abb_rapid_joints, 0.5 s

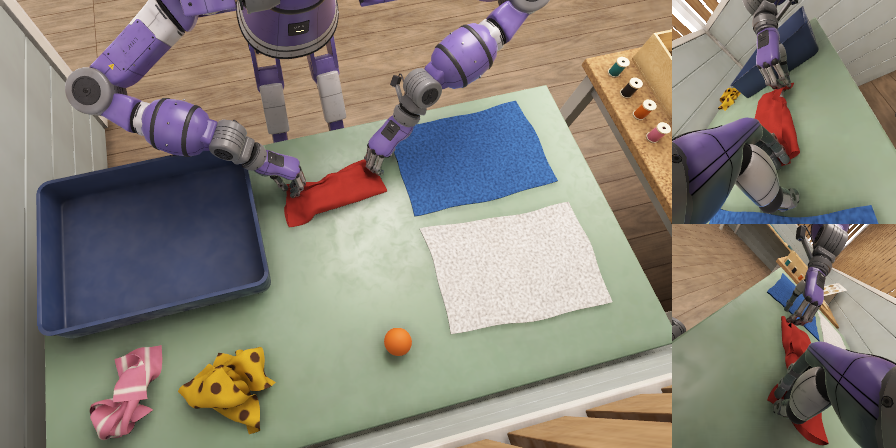R joints 72 65 -73 130 61 -41 -21, 377 -113 16, 21 1 -98, 17 98 4, 3, tips 15 37 124, 21 54 125, 4 56 125, -12 56 122. L joints 110 68 -118 135 42 -33 20, 360 137 16, 10 4 -99, -44 90 0, 36, tips 15 -21 124, 21 -73 126, 4 -72 125, -13 -72 122. Torso joints 404. Base. Camera 899 -130 1040, -36 10 -93, 25 97 1
T_ROB_R: MoveAbsJ [71.9,65.0,-72.9,129.7,61.1,-41.4,-20.9], vmax, fine, tool0;
T_ROB_R: g_MoveTo 2.8;
T_ROB_R: Set_thumb [15.2,37.4,124.3];
T_ROB_R: Set_index [21.1,54.3,125.3];
T_ROB_R: Set_middle [4.0,56.3,125.1];
T_ROB_R: Set_ring [-12.2,56.3,122.0];
T_ROB_L: MoveAbsJ [110.3,68.0,-118.0,134.7,42.1,-33.1,20.0], vmax, fine, tool0;
T_ROB_L: g_MoveTo 35.9;
T_ROB_L: Set_thumb [15.2,-21.4,124.1];
T_ROB_L: Set_index [20.7,-72.5,125.8];
T_ROB_L: Set_middle [4.0,-72.1,125.2];
T_ROB_L: Set_ring [-12.9,-72.2,122.0];
Set_torso [403.5];
Set_base [0.0,0.0,0.0];

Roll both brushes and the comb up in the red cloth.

T_ROB_R: MoveAbsJ [69.0,67.4,-73.2,133.3,56.9,-40.5,-18.2], vmax, fine, tool0;
T_ROB_R: g_MoveTo 4.4;
T_ROB_R: Set_thumb [15.4,37.4,124.3];
T_ROB_R: Set_index [21.1,57.2,125.8];
T_ROB_R: Set_middle [4.0,56.2,125.2];
T_ROB_R: Set_ring [-12.2,56.7,122.0];
T_ROB_L: MoveAbsJ [109.5,70.5,-119.9,137.9,37.5,-33.7,22.1], vmax, fine, tool0;
T_ROB_L: g_MoveTo 36.0;
T_ROB_L: Set_thumb [15.3,-21.4,124.1];
T_ROB_L: Set_index [21.0,-72.6,126.0];
T_ROB_L: Set_middle [4.1,-72.1,125.1];
Set_torso [404.6];
Set_base [-0.1,0.1,0.0];
